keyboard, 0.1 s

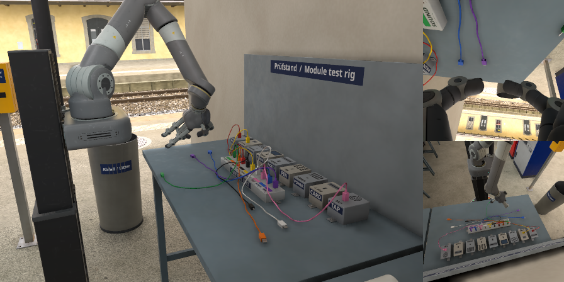R -90 398 1429, -17 80 57, -93 6 -36, 28, tips 0 -27 158, 30 125 157, 0 25 160, -30 125 157. Base. Camera 554, -1 28 96, 100 3 0

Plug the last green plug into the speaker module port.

> a20 f15 s13 e1 j2 x1
